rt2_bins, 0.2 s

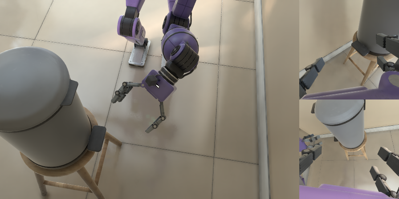R 499 -320 851, 66 18 -73, -15 -92 -36, 128. L 721 19 607, 64 -56 -53, -54 -82 22, 128. Camera 1080 130 1402, -47 -7 -88, -16 99 1

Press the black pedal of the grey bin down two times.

0 128 128 128 128 128 128 0 127 129 129 128 128 128 0
